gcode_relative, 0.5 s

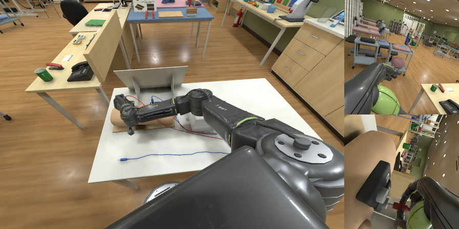R 627 -26 147, 73 -53 -42, 59 80 2, 2, tips 17 34 107, 19 56 109, 7 45 62, -10 43 55, -22 42 50. L 422 410 587, 82 -18 -54, -31 -94 -16, 96, tips 15 12 123, 21 -106 124, 4 -106 125, -13 -107 122, -28 -104 102. Base. Head -27 53. Camera 88 -31 649, 53 -27 -80, -45 -89 0

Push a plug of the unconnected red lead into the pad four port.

T1 G91 G1 X-0.3 Y-2.2 Z-1.7 A0.0 B0.0 C0.0 S0.3
T1 M100 (thumb) 0.7 3.3 -1.7
T1 M100 (index) -0.2 -2.1 -1.7
T1 M100 (middle) 0.0 0.0 1.1
